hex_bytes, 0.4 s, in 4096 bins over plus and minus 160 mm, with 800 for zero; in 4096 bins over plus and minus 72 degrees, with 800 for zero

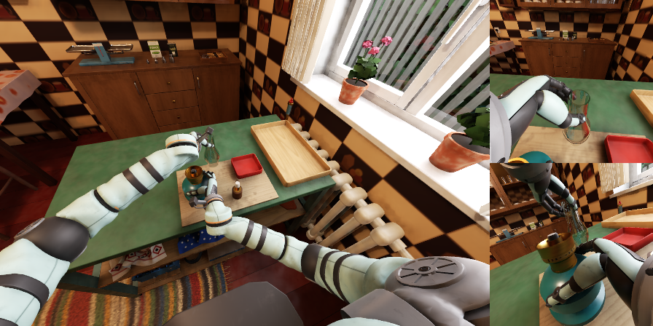R -155 516 360, -80 40 44, 44 -10 89, 81, tips 14 -13 102, 18 89 104, 4 93 104. L -121 419 480, 51 70 50, 70 0 -72, 31, tips 12 -17 104, 18 -61 105, 3 -59 105. Base. Camera 1327, 4 74 67, 100 -5 0

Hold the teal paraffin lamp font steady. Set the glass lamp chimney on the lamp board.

8008008008008008000BF7F182B8018008008008007E580079F80385D800800800CDC800800800800800800800800800800800800
